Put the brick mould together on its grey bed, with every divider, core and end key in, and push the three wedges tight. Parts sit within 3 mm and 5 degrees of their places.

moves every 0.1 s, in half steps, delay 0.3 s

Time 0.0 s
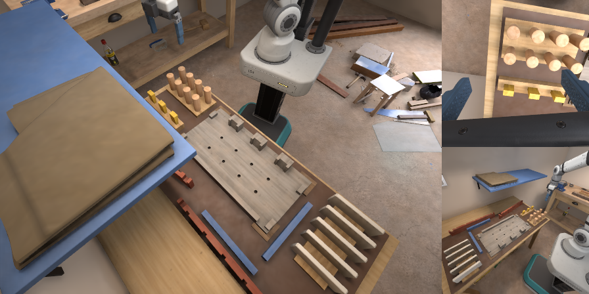C561 R455607424501600500584500446110e535509450

hold
B500500502
B500500507
B500500515
B500500526
R502500499 B500500537
B500500547
B500500556
B500501566
R501500497 B500501576
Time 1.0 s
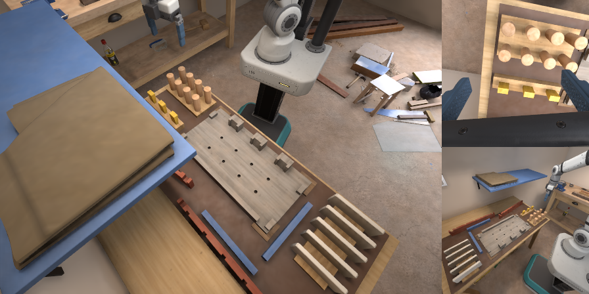C561 R457607420501600500586499449110e536509448

B500501584
B500501593
B500502601
R502500499 B501503608
R502500499500498500500 B501503614
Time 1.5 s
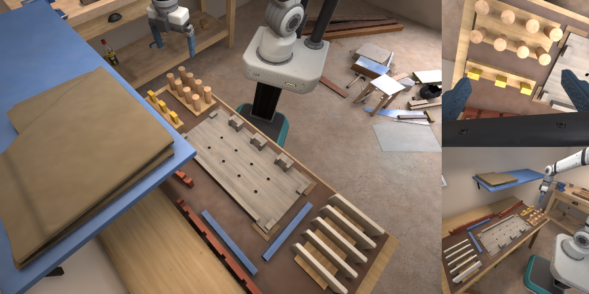C561 R466607403501600501593500463110e539509444

B501503618
B500504621
R502500499 B499504626
B499506629
B501509627
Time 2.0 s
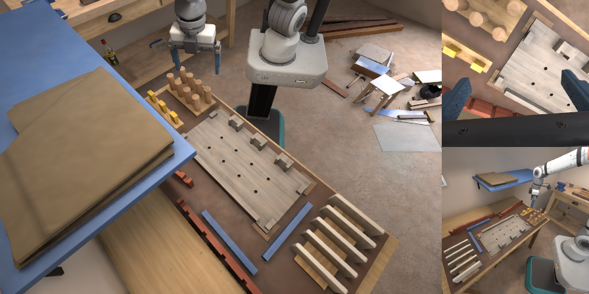C561 R484607381501600501599499486110e547509437

B501508626
B499506625
B502511619
B502513610
B498508603
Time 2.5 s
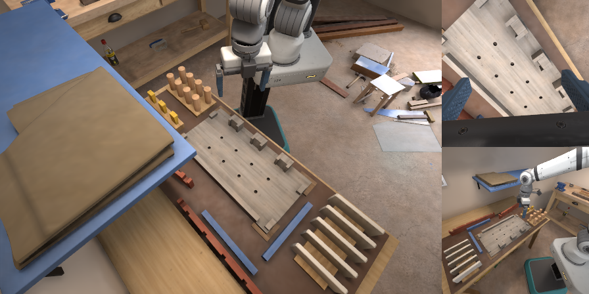C561 R519607357500600501598500521110e556509433

B498510602
B500516590
B496512585
B495512587
B497518575
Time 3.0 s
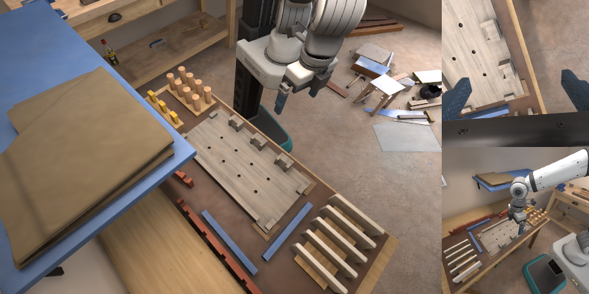C561 R556607347501600501585499552110e570509430

B497517570
R497500499 B497516566
B499519558
B499519547
R502500499500502500500 B498518541
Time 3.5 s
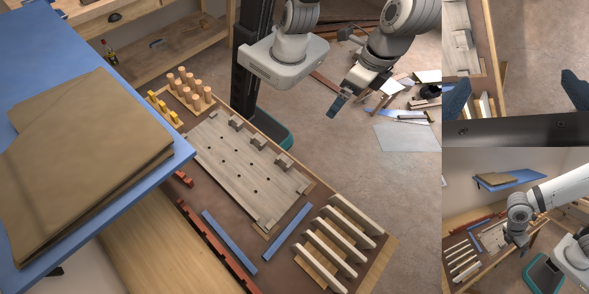C561 R583607347499600501573500568110e577509431

B498519535
R500500500 B499520525
hold
B503520508
R497500499 B508520494
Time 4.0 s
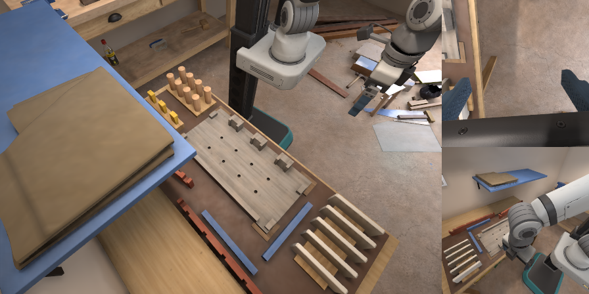C561 R597607350500600501563499577110e581509432

R502500499 B514520476
B518519454
R496500498 B522518432
B526517411
R497500499 B530515394
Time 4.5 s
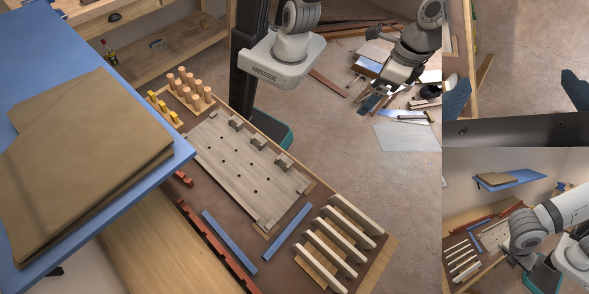C561 R603607350500600501561499579110e584509431

R498502497 B533514379
R497500499500502500500 B536512369
R498500501 B538510363
B539508355
B538507349
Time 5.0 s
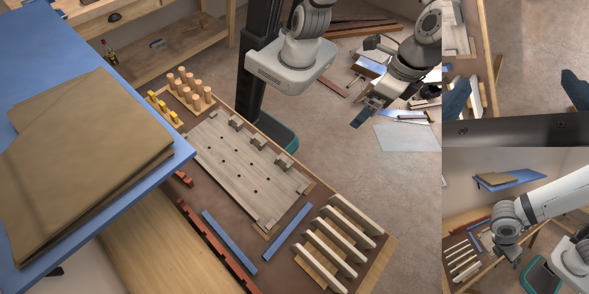C561 R594607338500600501572499570110e587509422

B537504348
R499498503 B537500352
B536497357
B530499365
B527496377
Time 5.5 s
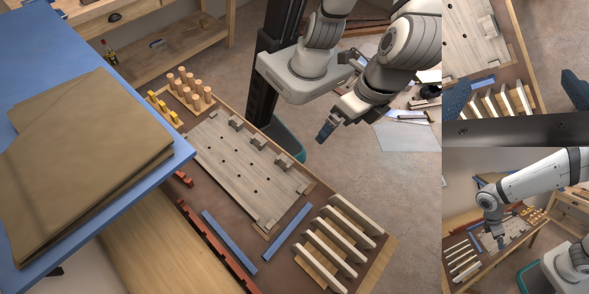C561 R572607324500600501589500546110e588509406

R500496504 B528489407
B523490428
R504500500 B517493441
R509490511498498501500 B515489462
R496504493 B510487481
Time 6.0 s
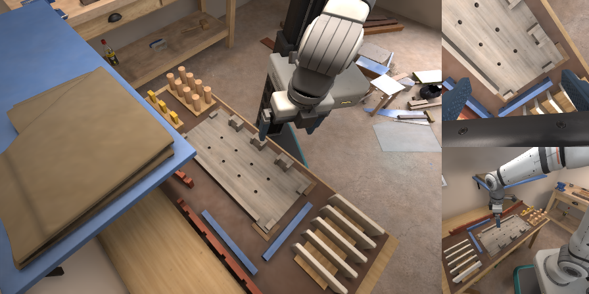C561 R538607320501600500599499514110e582509392

R500504496 B505488492
R509494506
hold
hold
hold
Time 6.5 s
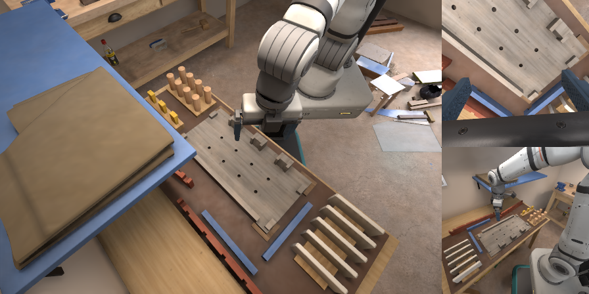C561 R527607321501600501600499502110e579509387

hold
hold
hold
hold
hold
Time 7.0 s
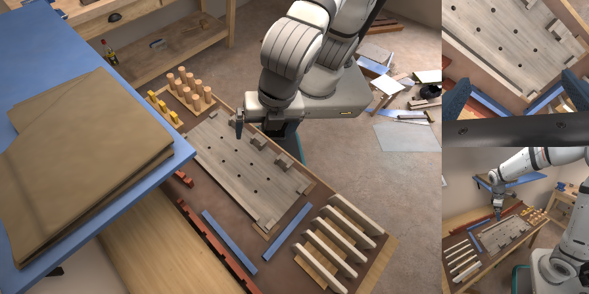C561 R527607321501600501600499502110e579509387

hold
B500500500
hold
R500498500e502506503
Re503512505
Re504516507
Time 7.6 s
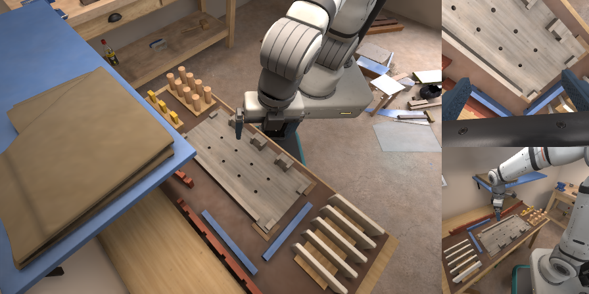C561 R527607321501600501600499502110e579509387

Re504516507
Re504520507
Re505524508
Re508528509
Re508532509
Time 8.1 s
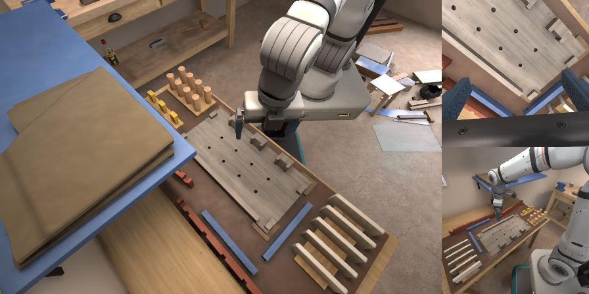C561 R527607321501600501600499502110e580512388

Re508534509
R500498500e508536509
Re508538509
Re508540509
Re505542508
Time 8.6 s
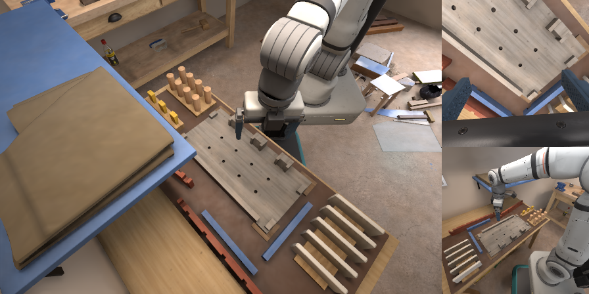C561 R527607321501600501600499502110e582519391

Re505542508
R501498502e504542507
Re504542507
Re503542505
Re502542503
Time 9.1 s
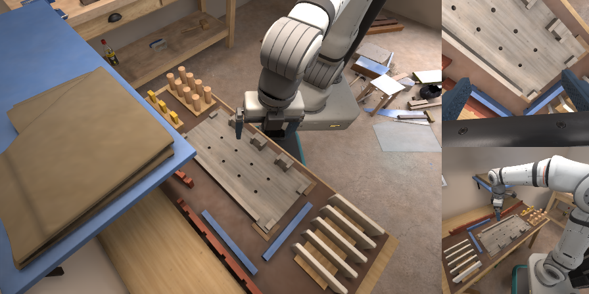C561 R527607321501600501600499502110e583530393

Re502542503
Re501544502
Re501544502
Re500544500
Re500544500
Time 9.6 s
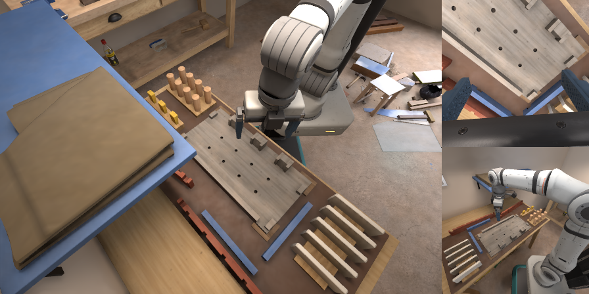C561 R527607321501600501600499502110e584540394

R500502500e499544498
Re499544498
Re498544497
Re498544497
Re498538497
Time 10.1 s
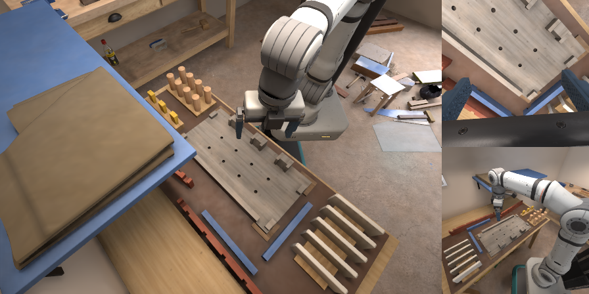C561 R527607321501600501600499502110e585551394

Re498530497
Re498524497
R500502500e499520498
Re499516498
hold
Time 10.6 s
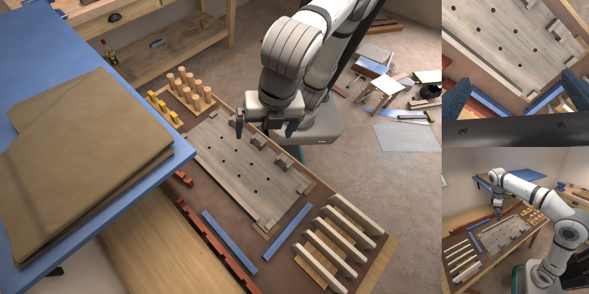C561 R527607321501600501600499501110e584561393

hold
hold
hold
R478508507500494500460
R455518511500488500460
R432526516500484500460
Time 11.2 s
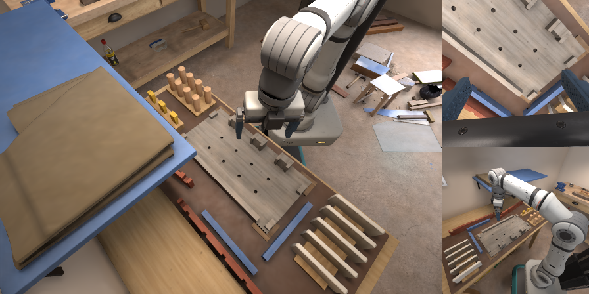C561 R527607321501600501600499501110e584565393

R422530518500480500460
R411534523500476500460
R402538524501474502460
R398538526499474503500
R398538526499474503500
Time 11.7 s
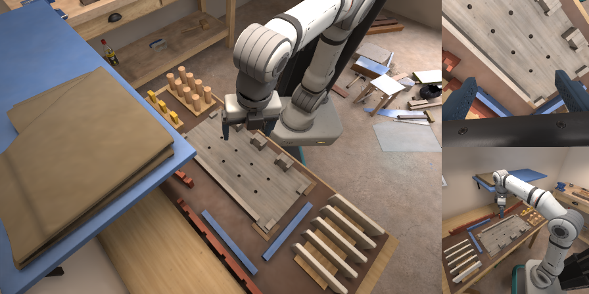C561 R515611324501600501599499512090e579566390

R404536524497476511500
R411534520494478520500
R418530520490478525500
R417530521488478526500
R411534523492478517500
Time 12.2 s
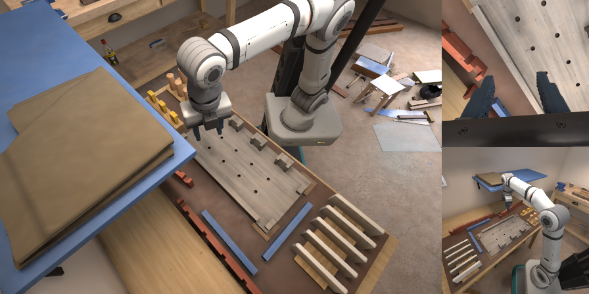C561 R490621331499600500594501534050e566570386

R406538523495476508500
R401540522495476510500
R403540523488476519500
R406538523485476521500
R403542525484474519500
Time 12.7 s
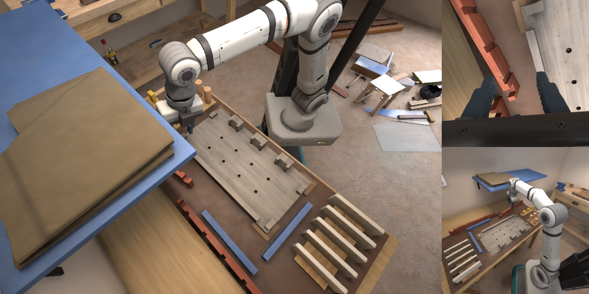C561 R468630337485598490584518552050e559572387

R405542522486476518500
R412538522485478517500
R426536518486480516500
R439534515489484512500
R459526509491490508500
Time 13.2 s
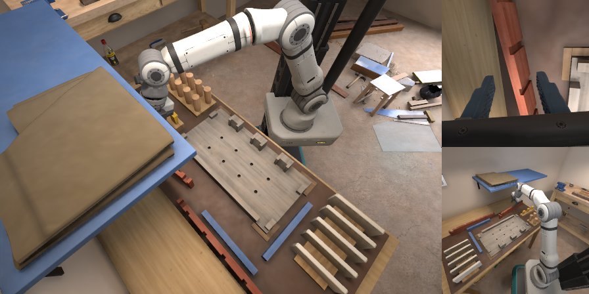C561 R446640342475594476568534564050e546578389

R474522507493494504500
R486512504
R496504500
hold
hold
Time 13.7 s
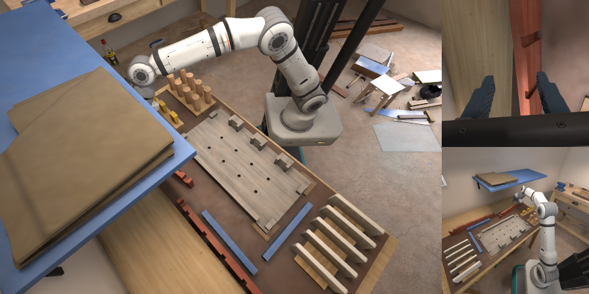C561 R429649346471588463555548569050e536583392

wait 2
R502516499507498496500
R502534499512498493500
R501544497519500488500
R500540500521500485500
R500528500524500482500
